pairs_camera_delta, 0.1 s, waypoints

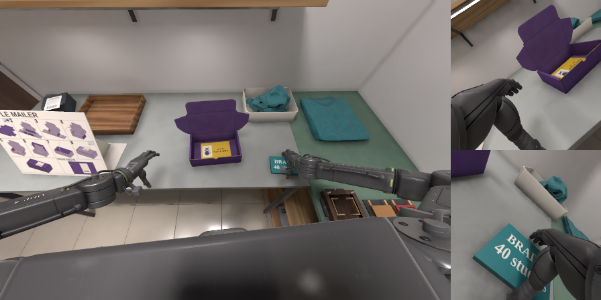R 287 75 722, 0 54 84, 7 -84 54, 81, tips 13 -24 96, 18 102 96, 3 102 98, -11 103 94, -24 100 76. L -277 78 583, 19 36 91, -7 93 -35, 81, tips 12 22 97, 17 -101 97, 3 -102 98, -11 -103 95, -24 -98 78. Base. Head -6 57. Camera 661, 0 -54 -84

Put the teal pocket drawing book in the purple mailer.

R: position x=+0 y=+4 z=+6 rotation rx=+0.2 ry=-0.2 rz=+0.2 thumb thumb_x=+0 thumb_y=+10 thumb_z=+6 index index_x=+0 index_y=-7 index_z=+5 middle middle_x=+0 middle_y=-10 middle_z=+6 ring ring_x=+0 ring_y=-10 ring_z=+7 little little_x=+0 little_y=-8 little_z=+7 | L: position x=-1 y=+1 z=-1 rotation rx=-0.3 ry=-0.4 rz=-0.6 thumb thumb_x=-1 thumb_y=-1 thumb_z=+0 index index_x=+0 index_y=+0 index_z=+0 middle middle_x=+0 middle_y=-1 middle_z=-1 ring ring_x=+0 ring_y=+0 ring_z=+1 little little_x=+0 little_y=-2 little_z=-1 | base forward=+0 left=+0 turn_left=+0.0 | head pan=+0.2 tilt=-0.2
